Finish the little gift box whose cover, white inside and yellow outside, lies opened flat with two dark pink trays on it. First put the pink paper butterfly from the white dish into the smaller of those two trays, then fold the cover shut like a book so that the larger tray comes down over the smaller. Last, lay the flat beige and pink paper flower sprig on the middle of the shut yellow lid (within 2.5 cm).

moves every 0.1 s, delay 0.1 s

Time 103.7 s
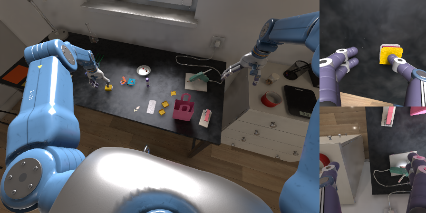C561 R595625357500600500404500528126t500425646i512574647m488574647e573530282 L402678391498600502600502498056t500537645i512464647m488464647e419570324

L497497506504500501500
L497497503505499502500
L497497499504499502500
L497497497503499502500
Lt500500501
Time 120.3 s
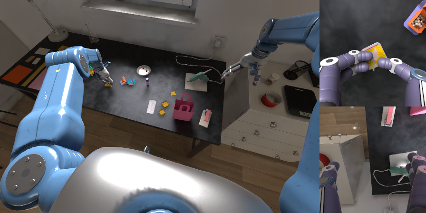C561 R596625357500600500404500528126t500425646i512574647m488574647e573530282 L410681398499600505586503449011t500517630i512492631m488486631e425577326

Lt500512500i500484500m500487500
Li500485500
Lt500504500
hold
hold
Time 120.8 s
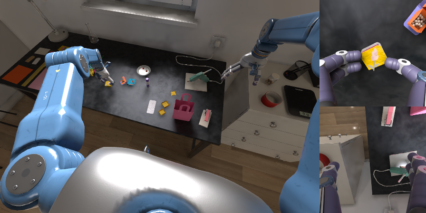C561 R596625357500600500404500528126t500425646i512574647m488574647e573530282 L410681398499600505586503449039t500529630i512473631m488473631e425577326

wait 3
L499496491
L499495491
L499494491
L499494491
L499494491
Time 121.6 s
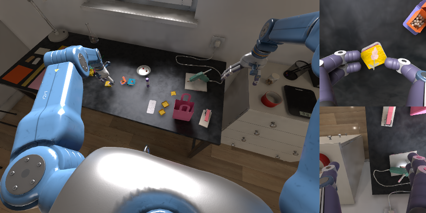C561 R596625357500600500404500528126t500425646i512574647m488574647e573530282 L410680398499600505586503448040t500529630i512472631m488472631e425576326

L499490492
L498485492
L498478490500499501500
L500470486
L502464479
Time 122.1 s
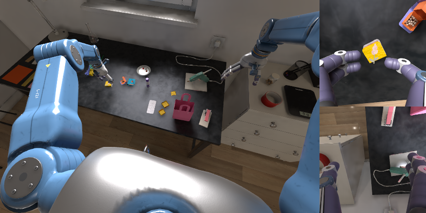C561 R596625357500600499404500528126t500425646i512574647m488574647e574530282 L410674397499600505586504449040t500529630i512472631m488472631e424569325

L502462473
L502465472
L501472475
L500481482
L498491490
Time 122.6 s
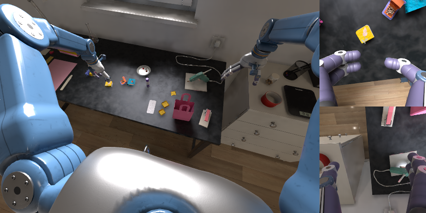C561 R596625357500600500404500528126t500425646i512574647m488574647e574530282 L413657387499600506586504449040t500529630i512472631m488472631e414546318

hold
hold
L498498495500500500500
hold
hold
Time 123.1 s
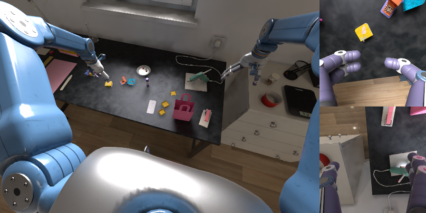C561 R595625357500600500404500528126t500425646i512574647m488574647e573530282 L413657386499600505586504449040t500529630i512472631m488472631e413544316

L497498496
hold
hold
hold
hold
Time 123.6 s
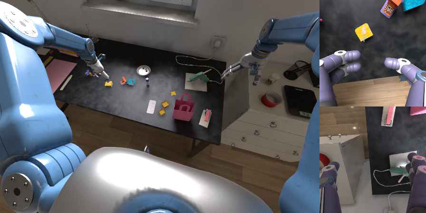C561 R596625357500600500404500528126t500425646i512574647m488574647e573530282 L413657386499600505586504449040t500529630i512472631m488472631e413544316

hold
hold
hold
hold
hold
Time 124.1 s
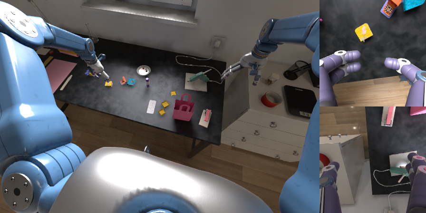C561 R596625357500600500404500528126t500425646i512574647m488574647e573530282 L413657386499600505586504449040t500529630i512472631m488472631e413544316

done
